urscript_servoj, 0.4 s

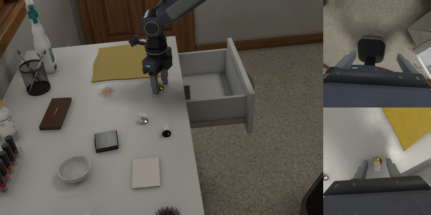R joints 44 60 -20 49 6 56 22, 424 -661 774, 0 0 -100, -97 -23 0, 50. L joints -42 36 5 92 -18 68 56, 371 -71 1051, 0 0 -100, 0 -100 0, 110. Torso joints 536. Camera 1157 100 1473, -55 -58 -60, -67 73 -9
servoj([0.7695, 1.0514, -0.3432, 0.8629, 0.1032, 0.9712, 0.3878]) # right
rq_move(139) # right
servoj([-0.7379, 0.6237, 0.0889, 1.6074, -0.3117, 1.1919, 0.9742]) # left
rq_move(0) # left
set_torso([0.536])

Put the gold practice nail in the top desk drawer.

servoj([0.7688, 1.0465, -0.3435, 0.8693, 0.1028, 0.9700, 0.3868]) # right
